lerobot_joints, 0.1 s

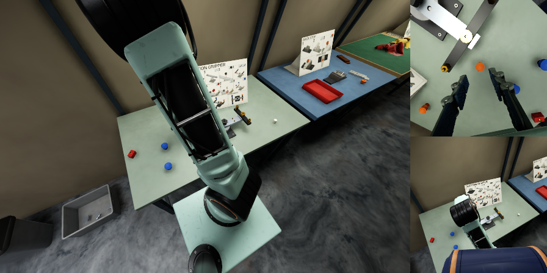R joints -30 28 -41 116 25 45 102, 458 -37 171, 0 -1 -100, -78 63 0, 46. Torso joints 454. Base. Head -27 55. Camera -15 102 719, 51 -26 -82, -46 -89 0
{"j1.pos": -29.5, "j2.pos": 28.1, "j3.pos": -41.3, "j4.pos": 115.5, "j5.pos": 25.2, "j6.pos": 45.4, "j7.pos": 102.2, "grip.pos": 34, "t1.pos": 453.9, "forward.pos": 0.0, "left.pos": 0.0, "turn_left.pos": 0.0, "pan.pos": -27.2, "tilt.pos": 55.0}

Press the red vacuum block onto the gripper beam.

{"j1.pos": -32.7, "j2.pos": 27.7, "j3.pos": -37.2, "j4.pos": 114.4, "j5.pos": 23.5, "j6.pos": 45.3, "j7.pos": 97.8, "grip.pos": 34, "t1.pos": 453.9, "forward.pos": 0.0, "left.pos": 0.0, "turn_left.pos": 0.0, "pan.pos": -27.1, "tilt.pos": 55.0}
